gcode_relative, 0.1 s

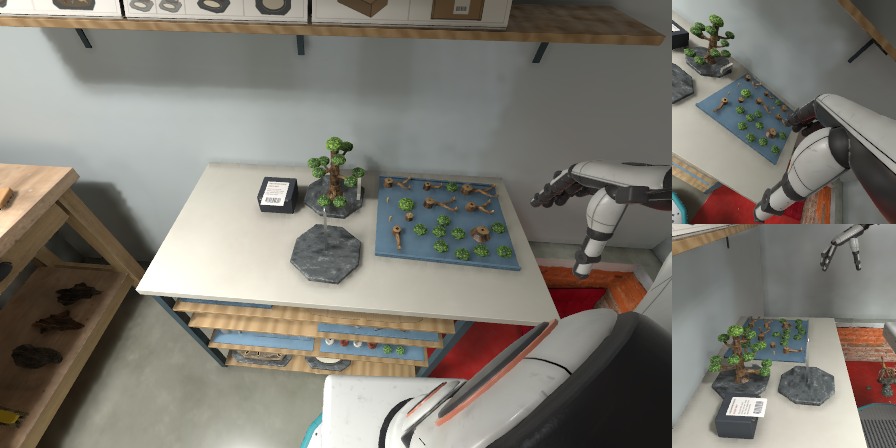R 383 -247 357, 0 0 -100, 100 0 0, 136, tips 21 -16 175, 30 148 177, 6 149 178, -18 150 173, -40 147 146. Base. Camera 18 158 786, 65 2 -76, 3 -100 0

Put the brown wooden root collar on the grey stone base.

G91 G1 X0.1 Y0.4 Z0.1
M100 (base) 4.0 9.0 0.4
